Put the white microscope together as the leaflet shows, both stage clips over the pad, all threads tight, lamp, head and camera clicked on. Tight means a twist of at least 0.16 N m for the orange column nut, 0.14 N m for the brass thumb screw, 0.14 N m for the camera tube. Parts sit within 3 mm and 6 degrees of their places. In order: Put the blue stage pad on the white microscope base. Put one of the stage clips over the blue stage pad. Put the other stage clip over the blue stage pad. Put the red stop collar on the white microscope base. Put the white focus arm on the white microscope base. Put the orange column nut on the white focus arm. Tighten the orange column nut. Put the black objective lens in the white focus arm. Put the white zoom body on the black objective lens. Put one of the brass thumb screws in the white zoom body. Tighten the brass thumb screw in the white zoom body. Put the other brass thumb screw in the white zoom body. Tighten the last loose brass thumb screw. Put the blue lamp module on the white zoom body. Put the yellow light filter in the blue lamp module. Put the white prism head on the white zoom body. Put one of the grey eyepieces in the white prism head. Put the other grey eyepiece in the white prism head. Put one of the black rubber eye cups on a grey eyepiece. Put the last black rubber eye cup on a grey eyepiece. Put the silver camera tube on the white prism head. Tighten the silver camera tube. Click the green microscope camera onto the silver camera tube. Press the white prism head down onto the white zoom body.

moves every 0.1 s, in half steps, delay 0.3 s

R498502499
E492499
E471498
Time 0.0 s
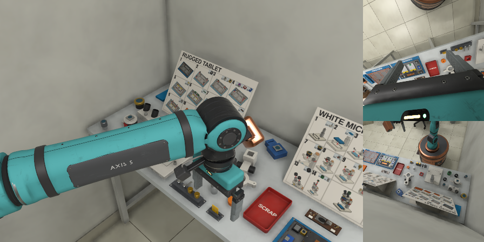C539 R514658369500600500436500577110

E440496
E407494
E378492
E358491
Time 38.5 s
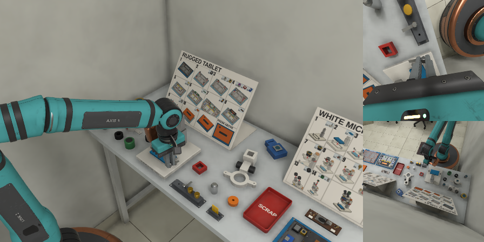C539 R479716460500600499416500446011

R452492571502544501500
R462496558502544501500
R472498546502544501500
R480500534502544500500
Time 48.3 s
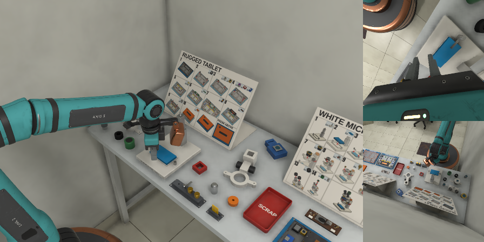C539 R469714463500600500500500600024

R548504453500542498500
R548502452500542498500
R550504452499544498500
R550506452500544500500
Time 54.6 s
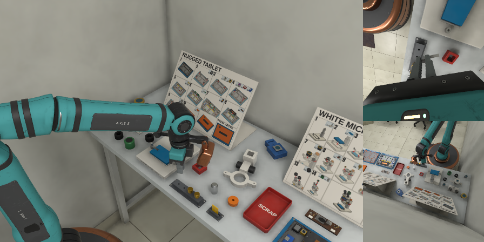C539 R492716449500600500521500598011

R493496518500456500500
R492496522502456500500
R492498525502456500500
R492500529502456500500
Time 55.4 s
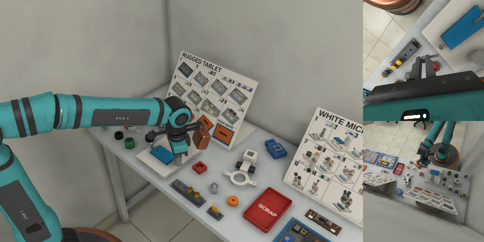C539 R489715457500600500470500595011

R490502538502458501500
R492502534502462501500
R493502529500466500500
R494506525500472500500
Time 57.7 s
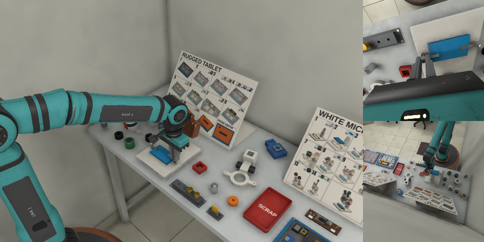C539 R486723470499600500428500570011

R500504497
hold
hold
hold
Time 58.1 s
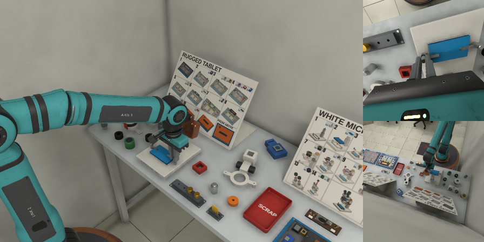C539 R485724470499600500428500570011

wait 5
R500502497
R500504497
R500506497
R500506497
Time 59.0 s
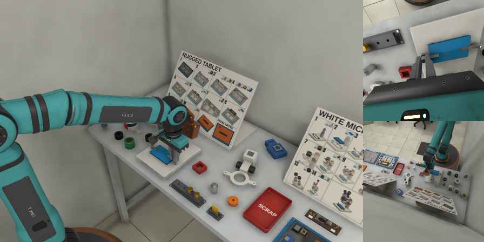C539 R485724470500600500428500570011

R499508499
R499508499
R499510499
R500508497
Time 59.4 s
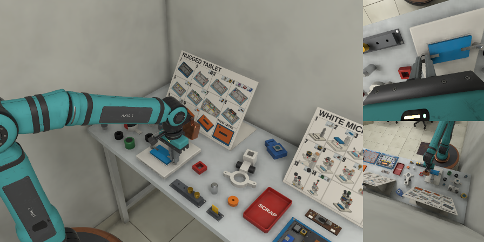C539 R485725470499600500428500570011

R500506497
hold
hold
hold
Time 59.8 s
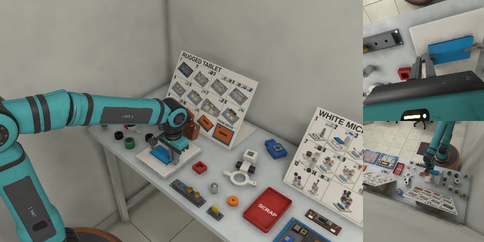C539 R485726470500600500428500570011

hold
R500502497500500500513
R500500497
R500498497
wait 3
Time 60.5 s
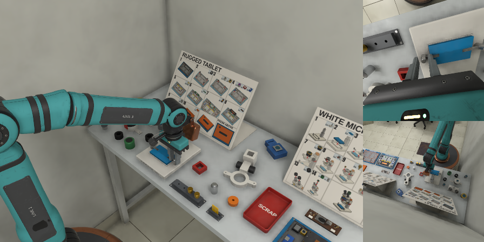C539 R485726470499600500428500570024

hold
R500484497
R504468496500502500534
R517456489
R533458485499504499500
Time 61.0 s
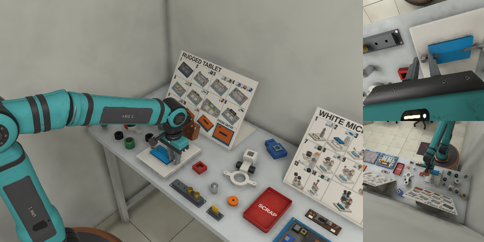C539 R485726470500600500428500570024

R551470480501506499500
R564486479500508500500
R572498481500508500500
R573506484500508500500
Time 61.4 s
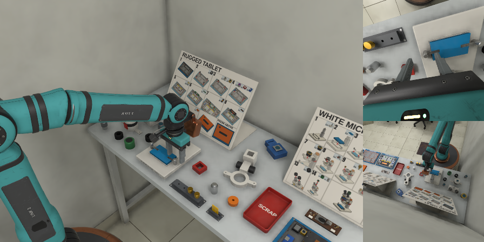C539 R488720469500600500429500571058

R569514491500508500500
R562522497500508500500
R551534503499508499500
R540542503
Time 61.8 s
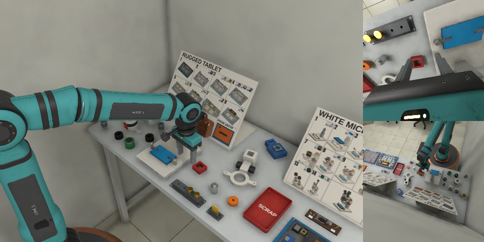C539 R500719466500600500433500574058

R524550502
R513554500501502498500
R503548500
R500538500
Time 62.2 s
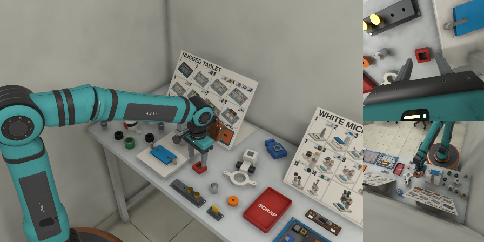C539 R509725467500600499436500577058

R498522499
hold
hold
hold
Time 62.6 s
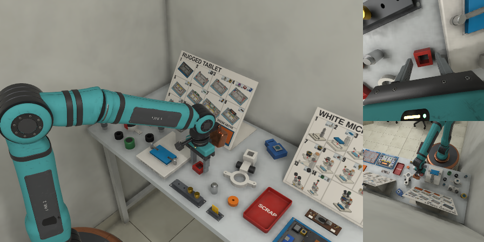C539 R510732467500600500436500577058

hold
R500500497500500500494
hold
R500500497500500500494
hold
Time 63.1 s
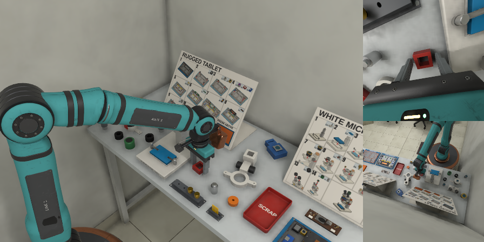C539 R509733467500600500436500577058

R501498498500500500494
hold
R500500497500500500494
R500500497
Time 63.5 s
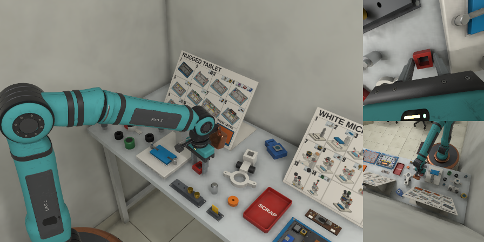C539 R509733467500600500436500577048

hold
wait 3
R498484499
R498464499
R498438499
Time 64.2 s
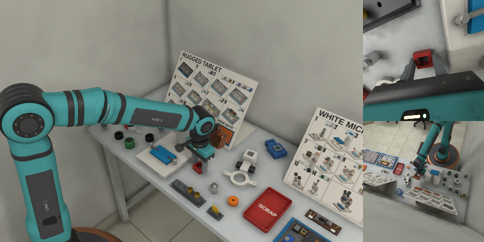C539 R510733467500600500436500577041

R499418502
R498398506
R494384513502498501500
R488376521
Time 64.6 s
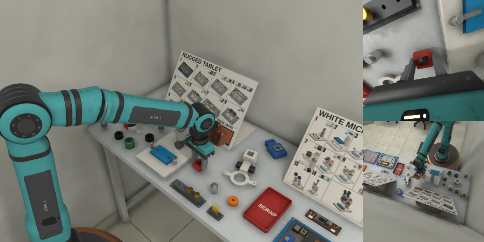C539 R509727467500600500436501577041

R481378529502496501500
R474380538500494500500
R469386547500494500500
R465396557500494500500
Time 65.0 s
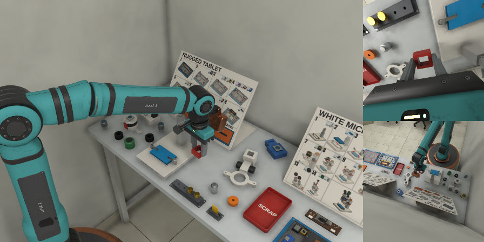C539 R508708470500600500436500577041

R462408562502494501500
R459432573501492501500
R456454581501492501500
R456476582500492500500
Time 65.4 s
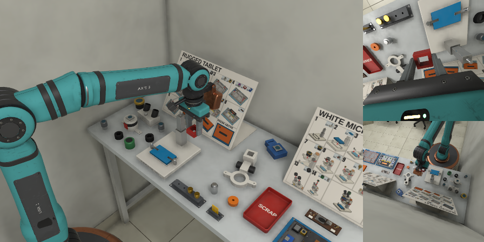C539 R503690478501600500433501574041

R461490576500494500500
R467502563
R473516550501496501500
R482530530
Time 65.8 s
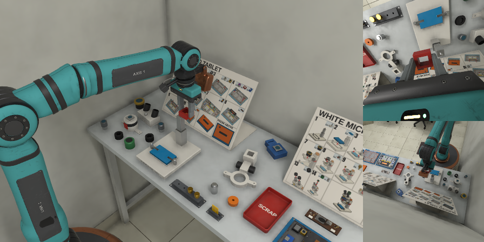C539 R496682492501600500430501571041

R489542514
R496542504
R499534499
R500520497
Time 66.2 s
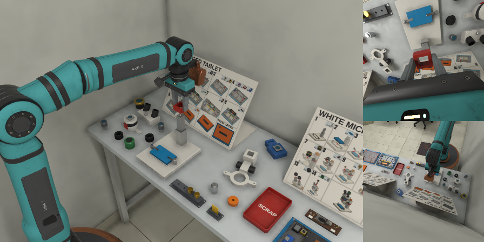C539 R492685500500600500428500570041

hold
R500502497
hold
hold
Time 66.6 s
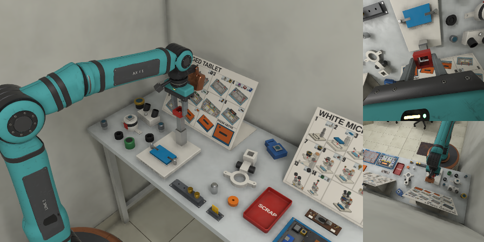C539 R491691501500600500428500570041

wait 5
R500500500
hold
R501500501
R501500499
R501502499
